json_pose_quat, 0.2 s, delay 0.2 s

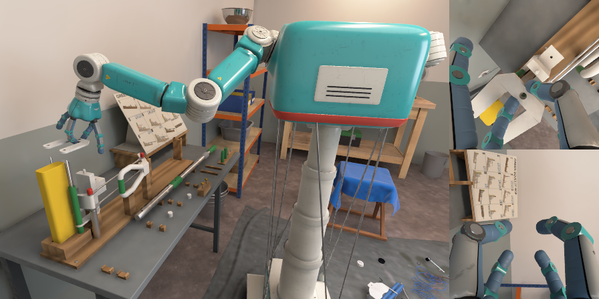R 308 125 434, 3 100 -2, 71 0 70, 42, tips 0 -28 123, 28 0 123, 0 28 123, -28 0 123. L -256 767 319, 3 35 -94, 97 -22 -5, 15, tips 0 12 123, 76 0 122, 0 -17 123, -75 0 122. Base. Camera -920 295 584, 93 7 -37, 9 -99 4
{"right": {"position": [0.308, 0.125, 0.434], "rotation": [0.259, -0.285, -0.657, -0.649], "gripper": 0.042, "thumb": [0.000, -0.028, 0.123], "index": [0.028, 0.000, 0.123], "middle": [0.000, 0.028, 0.123], "ring": [-0.028, 0.000, 0.123]}, "left": {"position": [-0.256, 0.767, 0.319], "rotation": [0.129, -0.773, -0.609, -0.120], "gripper": 0.015, "thumb": [0.000, 0.012, 0.123], "index": [0.076, 0.000, 0.122], "middle": [0.000, -0.017, 0.123], "ring": [-0.075, 0.000, 0.122]}, "base": [0.000, 0.000, 0.000]}

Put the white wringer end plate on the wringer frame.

{"right": {"thumb": [0.000, -0.027, 0.123], "index": [0.027, 0.000, 0.123], "middle": [0.000, 0.027, 0.123]}, "left": {"position": [-0.255, 0.768, 0.309], "rotation": [0.113, -0.772, -0.616, -0.105], "gripper": 0.000, "thumb": [0.000, 0.003, 0.118], "middle": [0.000, -0.001, 0.115], "ring": [-0.076, 0.000, 0.122]}}
